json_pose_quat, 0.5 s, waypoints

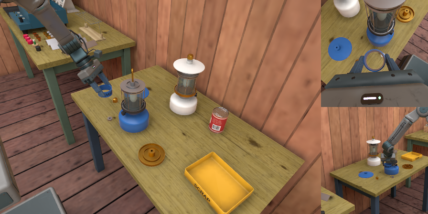R 575 128 133, 33 -42 -84, -78 -63 1, 61. Base. Camera 257 -586 661, 52 58 -63, 77 -64 5
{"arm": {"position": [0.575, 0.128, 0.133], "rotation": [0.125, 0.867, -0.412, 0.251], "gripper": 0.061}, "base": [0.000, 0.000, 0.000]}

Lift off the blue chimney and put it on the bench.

{"arm": {"position": [0.560, 0.160, 0.035], "rotation": [0.116, 0.883, -0.376, 0.256], "gripper": 0.056}}
